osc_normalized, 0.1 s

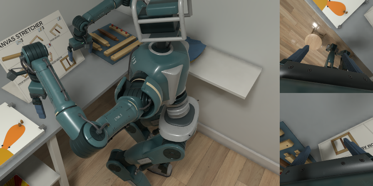R 482 -125 885, 15 -8 -99, 49 87 0, 109. L 329 381 1072, 0 0 -100, 26 -97 0, 110. Base. Camera -139 901 1772, 18 -69 -70, -95 -31 6

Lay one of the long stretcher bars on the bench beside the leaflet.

[-0.031, -0.047, 0.013, 0.001, 0.006, -0.239, -0.27, 0.000, 0.000, 0.000, 0.000, 0.000, 0.000, -1.00, 0.000, 0.000, 0.000]
